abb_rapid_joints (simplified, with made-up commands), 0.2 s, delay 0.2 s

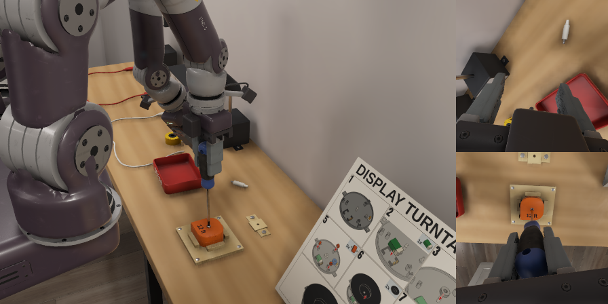R joints -27 5 62 78 -1 35 -154, 380 -30 1056, 0 -1 -100, 4 -100 1, 33. L joints 0 52 7 120 -2 -34 -68, 508 181 988, 57 -2 -82, -78 -34 -53, 73. Torso joints 867. Base. Camera -80 -723 1589, 51 69 -52, 81 -58 1
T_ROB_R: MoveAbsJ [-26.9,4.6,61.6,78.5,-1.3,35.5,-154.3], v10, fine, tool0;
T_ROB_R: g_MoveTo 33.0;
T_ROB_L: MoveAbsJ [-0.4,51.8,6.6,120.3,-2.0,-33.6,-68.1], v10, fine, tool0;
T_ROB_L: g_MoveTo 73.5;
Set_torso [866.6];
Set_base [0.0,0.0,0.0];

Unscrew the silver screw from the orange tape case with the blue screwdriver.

T_ROB_R: MoveAbsJ [-26.7,3.9,60.6,79.5,-0.6,36.4,-145.1], v30, fine, tool0;
T_ROB_R: g_MoveTo 1.4;
T_ROB_L: MoveAbsJ [-0.4,51.7,6.6,120.3,-1.9,-33.7,-68.1], v10, fine, tool0;
Set_base [-0.1,0.2,0.0];
